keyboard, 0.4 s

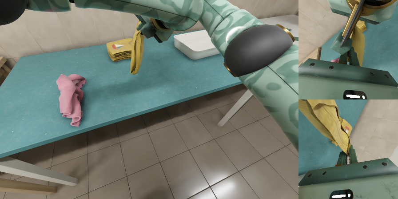R -24 148 589, -59 57 58, -68 -73 3, 8. L -26 147 459, -45 46 77, 69 72 -3, 8. Base. Head 0 49. Camera 417, 0 75 66, 100 0 0

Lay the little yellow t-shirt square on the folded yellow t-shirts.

R> x2 L> x2 B 27 -19 2.4
